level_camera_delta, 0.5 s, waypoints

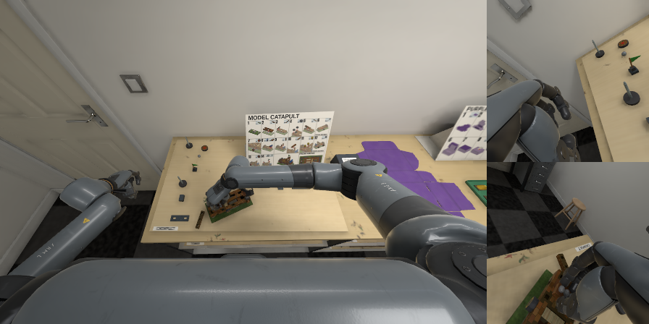R -100 678 240, -1 100 1, -87 0 -49, 13, tips 17 32 123, 25 61 124, 6 61 125, -13 42 57. L -421 590 272, 0 100 0, 27 0 -96, 10, tips 17 -28 108, 26 -65 109, 6 -44 75, -13 -40 66. Base. Head 0 56. Camera 773, 0 83 56, 100 0 0

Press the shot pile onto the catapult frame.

R502514500500500501488t502518494i499491497m500492496r500499500 L501499500500500500501t500501500i500500500m500500499r500500500 B500500500
